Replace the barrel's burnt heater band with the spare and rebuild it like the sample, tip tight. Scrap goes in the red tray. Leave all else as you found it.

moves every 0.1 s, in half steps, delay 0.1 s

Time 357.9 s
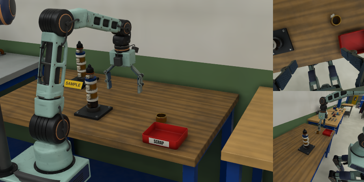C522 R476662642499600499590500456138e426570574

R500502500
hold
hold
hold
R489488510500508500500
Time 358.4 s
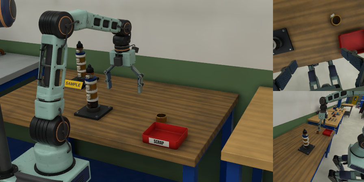C522 R476662642499600499590500456138e426571573

R479474523500518500500
R466460535500528500500
R461454540500534500460
R457450542500536500460
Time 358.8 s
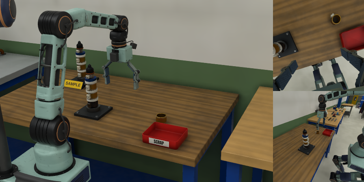C522 R471655648500600499581500442138e424571575

R457450544500536500460
R457452544502536500460
R457454544502536500460
R459458542500536502460
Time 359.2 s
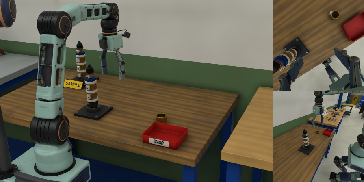C522 R461644657500600500562500422092e423572578

R459464544500536502473
R454470547500536500500
R450474551502536500500
R445480556502538500500
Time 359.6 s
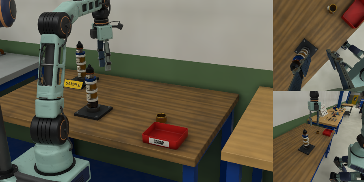C522 R452636667500600499539499408058e421575586

R445486558500538502500
R443492558500536502500
R447500556502536500500
R457512544502534500500
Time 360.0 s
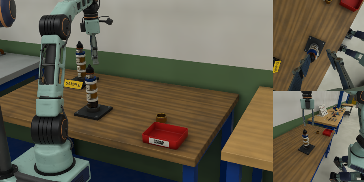C522 R440634679500600499512499401058e419580596

R470524532502530502500
R484530518502522502500
R493526505500514500500
R500514500500508500500
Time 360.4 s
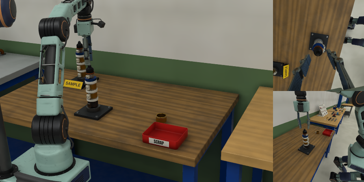C522 R434639685500600500492500400058e417582600

hold
hold
hold
R500516500
